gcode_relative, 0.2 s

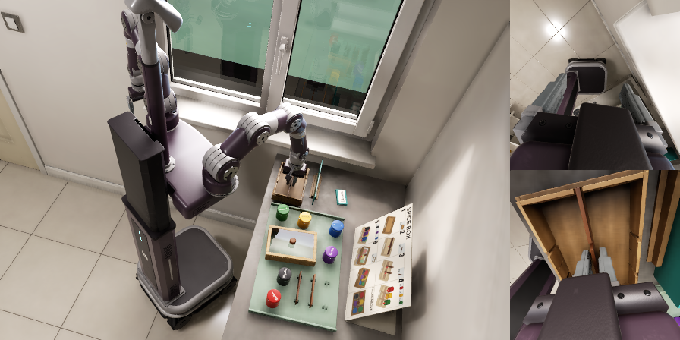R 468 -205 28, 0 0 -100, 57 -82 0, 17. L 104 433 196, 0 -1 -100, 98 -20 0, 94. Base. Camera -528 -895 1544, 46 43 -77, 76 -65 9

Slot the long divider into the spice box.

T1 G91 G1 X-0.1 Y0.4 Z-0.3
